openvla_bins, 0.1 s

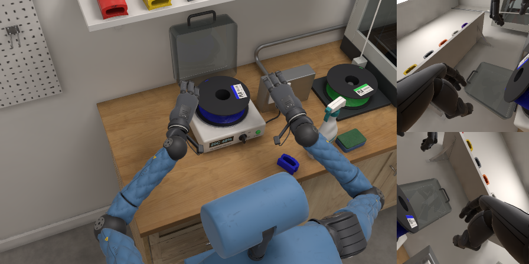R 251 -152 1417, -7 -46 88, -49 -76 -44, 42, tips 17 17 123, 26 76 124, 6 76 124, -15 76 121. L -41 -117 1380, -16 -42 89, -42 85 32, 43, tips 17 -17 123, 26 -76 125, 6 -76 125, -15 -77 121. Camera 1247, 2 -63 -77

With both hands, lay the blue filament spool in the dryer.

127 127 128 128 128 128 113 128 128 128 128 128 128 128 128 128 128 128 128 127 128 128 128 128 128 114 128 128 128 128 128 128 128 128 128 128 128 128
